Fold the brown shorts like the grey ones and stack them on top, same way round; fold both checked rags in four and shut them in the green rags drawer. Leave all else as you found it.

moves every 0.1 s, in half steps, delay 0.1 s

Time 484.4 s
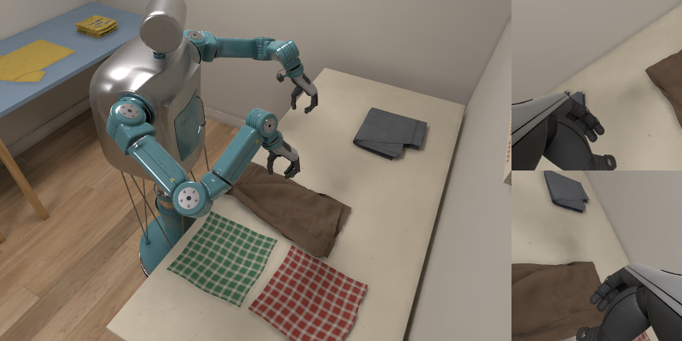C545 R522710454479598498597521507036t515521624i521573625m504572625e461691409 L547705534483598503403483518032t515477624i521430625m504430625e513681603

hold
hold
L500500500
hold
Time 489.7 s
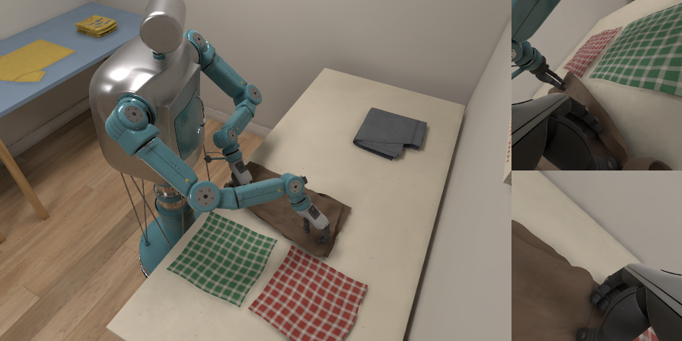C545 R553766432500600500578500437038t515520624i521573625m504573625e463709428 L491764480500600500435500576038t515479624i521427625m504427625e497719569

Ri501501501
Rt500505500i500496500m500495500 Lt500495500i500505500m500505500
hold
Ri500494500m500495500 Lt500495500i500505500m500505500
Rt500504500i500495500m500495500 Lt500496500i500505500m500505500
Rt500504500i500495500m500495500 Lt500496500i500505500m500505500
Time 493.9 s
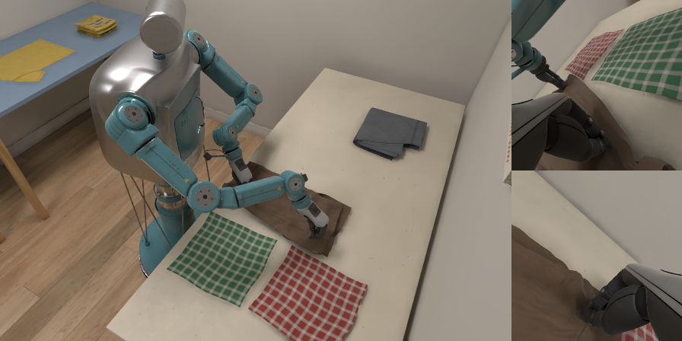C545 R553763432500600500578500437000t514543624i522550626m504548625e463709427 L491761480500600500435500576000t513455623i522451625m504450626e498718569

Rt501495501i500504501m499506501 Lt502501500i500498501m499498500
Rt500485501i501511501m499515502 Lt501514501i502487502m499487502
Rt500475501i501522501m499524502 Lt502522501i502475502m499475503
Rt500478499i500522499m500519500 Lt501525501i501478501m500481500
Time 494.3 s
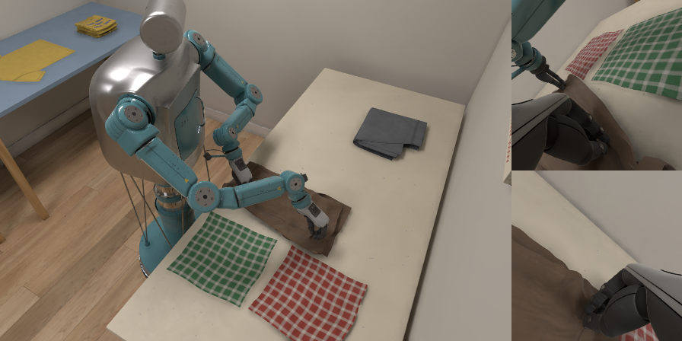C545 R553763432500600500578500437007t514535625i522557627m503558626e463709427 L491761480500600500435500576002t514460624i522444627m503442627e498718569

Ri499516499m501513499 Lt500519500i499485499m501487498
Rt501495499i499507499m501506499 Li499493498m501494498
Li499497499
Lt501502500
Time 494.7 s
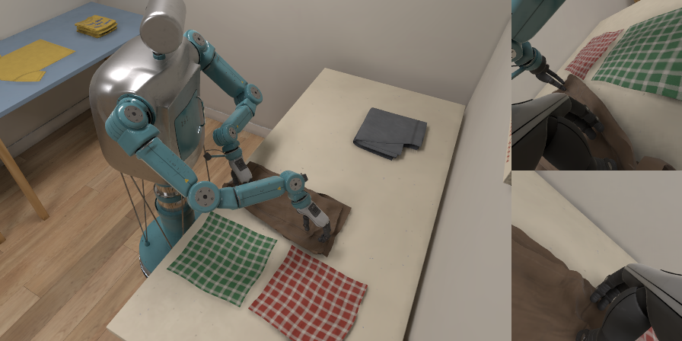C545 R553763432500600500578500437043t514518624i521576626m504575626e463709427 L491761480500600500435500576043t514482624i522424626m504424626e498718569

Lt501500500i499500499m500500499
hold
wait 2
R500502500 L500504500
R500506500 L500508500e503498499
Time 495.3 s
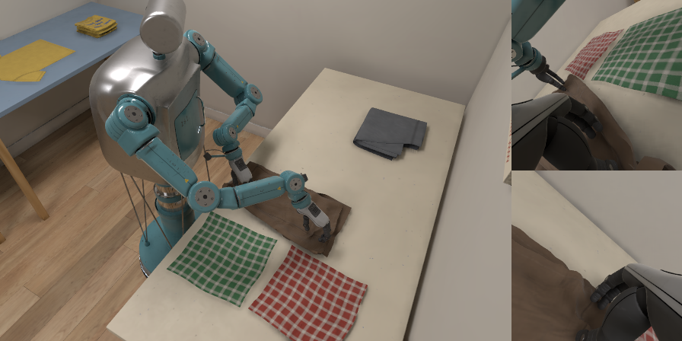C545 R553763432500600500578500437043t515518624i521576626m504576626e463709427 L491761480500600500435500576044t515483624i521424625m504424625e498718569

R500510500 L500512500
R500512500 L500514500
R500514500 L500516500
R502514501 L500516500
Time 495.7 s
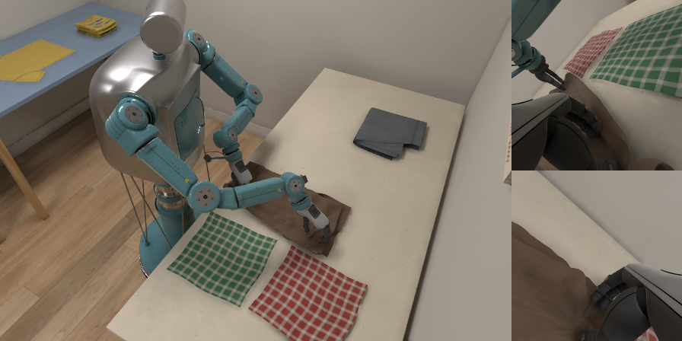C545 R553765432500600500578500437043t515518624i521576626m504576626e463709428 L491764480500600500435500576044t515483624i521424625m504424625e498718569

R502510501 L500514500
R500508500 L500510500
Rm500501500
hold
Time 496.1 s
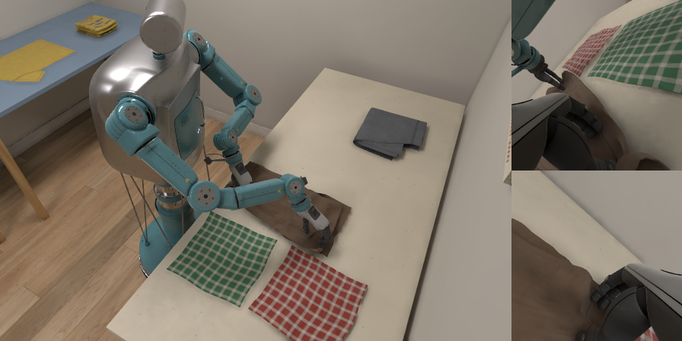C545 R553766432500600500578500437043t515518624i521576626m504575626e463710428 L491766480500600500435500576044t515483624i521424625m504424625e497719569

hold
Ri499500500m500501500
L500502500
L500504500
L500506500t501500501
Rt501500501
hold
Rm501501500
Ri501500500
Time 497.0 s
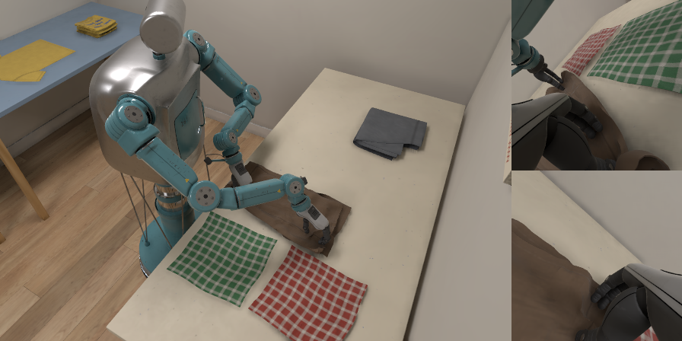C545 R553766432500600500578500437044t515518625i521576626m504576625e463710428 L491766480500600500435500576044t515482625i521424625m504424625e497719569

Rt500506500i501495500m500495500 Lt501494500i500504501m500504501
hold
Rt500507499i500494500 Lt500494499i500505500m500505500
Rt500507499i500494500m500495500 Lt500494500i500506500m500506500
Ri500494500m500495500 Lt500495500i500507500m500506500
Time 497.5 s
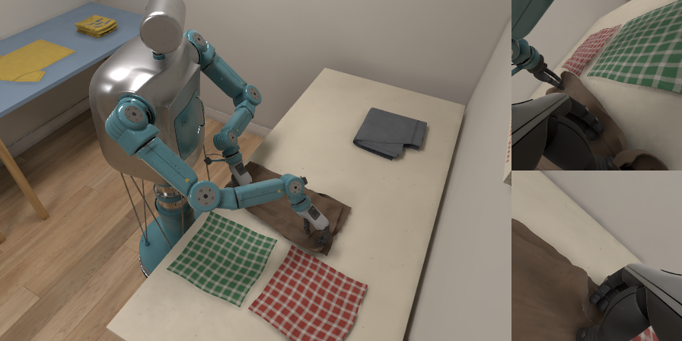C545 R553766432500600500578500437034t515522625i521572626m504572625e463710428 L491766480500600500435500576035t515478625i521428626m504428626e497719569

Ri500494500m500495500 Lt500495500m500506500
Rt500504500i500493500m500495500 Lt500494500i500507500m500506500
Rt500504500i500493500m500495500 Lt500494499i500507499m500506499
Rt500505500i500493499m500495500 Lt500494499i500507499m500506499
